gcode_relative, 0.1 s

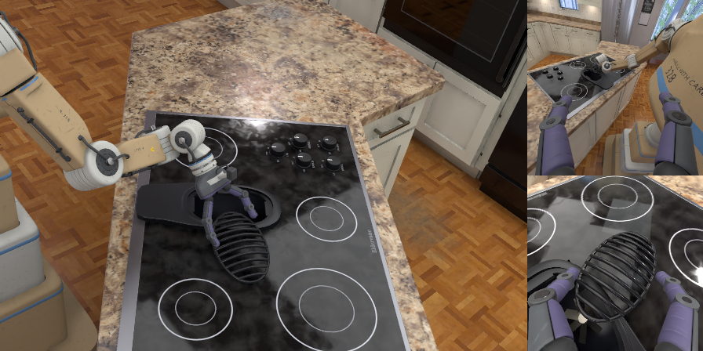R 403 -588 48, 13 -69 -71, -98 -18 0, 115, tips 0 -63 145, 0 69 144. L 289 106 414, -3 -94 -35, -98 -4 18, 126, tips 0 75 146, 0 -74 147. Camera -307 -1280 1086, 56 50 -66, 75 -65 14

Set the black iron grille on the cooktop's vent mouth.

T1 G91 G1 X0.2 Y-1.1 Z-0.4 A0.0 B0.1 C-1.0 S110.1
T1 M100 (thumb) 0.0 -5.7 0.5
T1 M100 (index) 0.0 5.1 0.0
